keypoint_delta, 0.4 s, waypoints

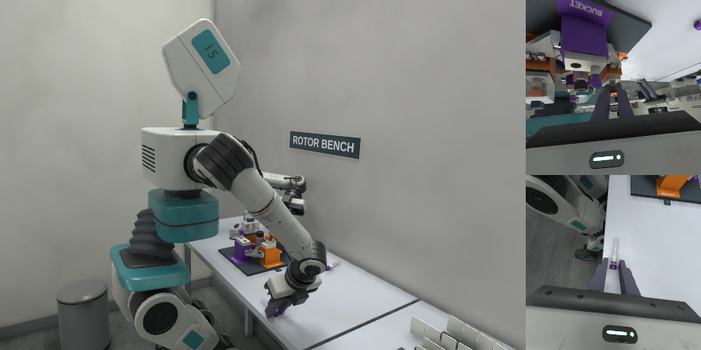R 48 520 816, -27 82 50, 88 0 47, 25. L 56 430 1146, -38 58 -72, 88 -1 -47, 15. Base. Camera 1232, 1 18 98, 100 -3 0

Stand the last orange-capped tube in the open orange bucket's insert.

R500500500512500506489500494 L500501499511502496489501508 B500500500
